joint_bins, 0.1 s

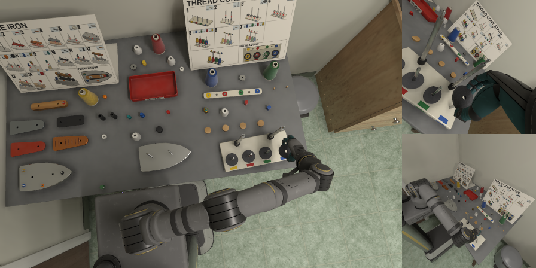R joints 81 54 -2 63 42 64 -99, 235 -508 142, -1 1 -100, 100 -4 -1, 44, tips 12 10 104, 18 68 105, 3 66 106. Torso joints 596. Base. Camera 152 -180 1095, 19 -3 -98, -15 -99 0

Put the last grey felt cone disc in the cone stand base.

128 133 128 127 129 122 129 93 128 128 128 128 128 128 128 128 128 128 128 128 128
